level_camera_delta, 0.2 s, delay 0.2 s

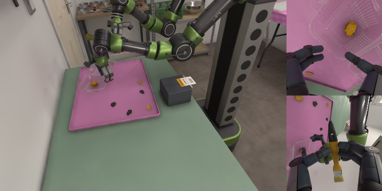R -157 362 838, 3 41 -91, 35 -86 -38, 15, tips 0 -16 129, 12 16 130, -12 16 130. L -235 523 778, -1 100 0, -58 0 81, 48, tips 0 33 130, 12 -32 131, -12 -32 131. Base. Camera 1411, -5 64 77, 100 7 0

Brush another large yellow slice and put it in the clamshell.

R500500500500500500485t500512493i500490495m500490495 L623511503500510498499t500500500i500500500m500500500 B500500500
